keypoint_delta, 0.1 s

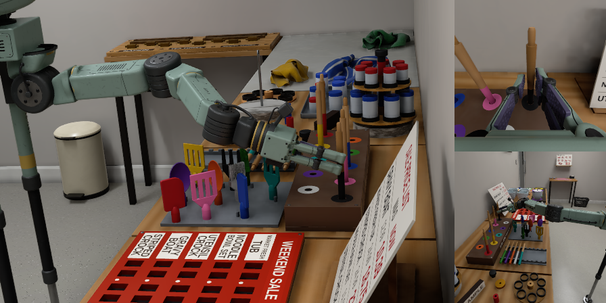R 177 515 1464, 92 33 -19, -20 0 -98, 20. Base. Camera 655, -3 31 95, 100 8 0

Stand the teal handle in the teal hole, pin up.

R497500500502500508498500493
